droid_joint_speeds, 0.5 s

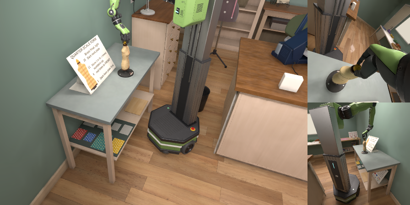R joints -58 134 103 42 37, 374 -292 1058, 2 1 -100, -31 95 1, 10, tips 14 29 124, 17 64 126, 7 45 69, -11 42 61. Torso joints 861. Base. Camera 1221 1092 1811, -50 -59 -64, -79 61 6

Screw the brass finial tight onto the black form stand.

[0.00, 0.00, 0.00, 0.00, 0.00, 0.82, -0.017, -0.035, 0.008, 0.003, 0.035, 0.008, 0.000, 0.000, 0.000, 0.000, 0.000, 0.000, 0.000, 0.000, 0.000, 0.000]
